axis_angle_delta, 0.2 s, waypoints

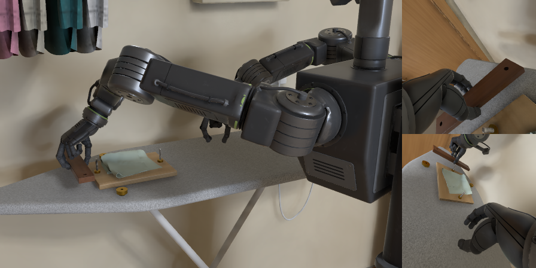R 476 5 961, 0 0 -100, 87 49 0, 30, tips 13 18 104, 20 60 105, 6 60 105, -8 34 55, -18 33 50. L 639 344 932, 0 0 -100, -29 -96 0, 33, tips 12 -14 104, 19 -60 105, 5 -60 105, -9 -34 49, -18 -33 44. Base. Camera -429 895 1405, 70 -64 -32, -68 -74 0

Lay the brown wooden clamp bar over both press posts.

right position: 0.0 0.0 0.0; gripper: 3.0; thumb: 0.0 0.0 0.0; index: 0.0 0.1 0.0; middle: 0.0 0.0 0.0; ring: -0.1 0.0 0.0; little: 0.1 0.0 0.0
left position: -0.6 -1.8 2.6; rotation: 0.00 0.00 -1.00 13.0; gripper: 1.9; thumb: 0.1 -1.6 -0.3; index: -0.1 0.8 -0.2; middle: 0.0 0.8 -0.2; ring: 0.0 -0.1 -0.1; little: 0.0 -0.1 -0.1
base: 0.0 0.0 0.0
